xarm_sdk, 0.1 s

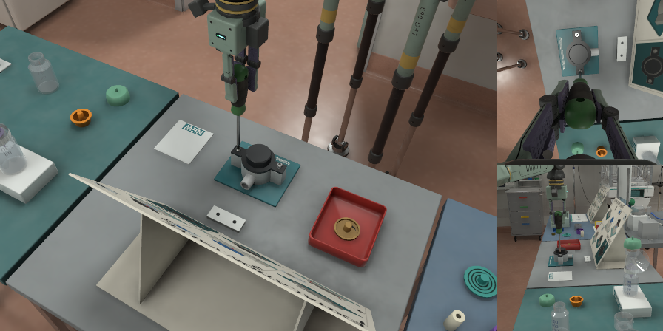R 685 113 217, 0 2 -100, 97 24 0, 31. Camera 1087 562 734, -44 -46 -77, -74 68 2
arm.set_servo_cartesian([685.0, 113.1, 216.9, 179.7, -1.2, 104.1])
arm.set_gripper_position(218)

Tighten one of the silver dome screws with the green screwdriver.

arm.set_servo_cartesian([686.0, 113.4, 221.9, 180.3, -1.2, 108.6])
arm.set_gripper_position(151)
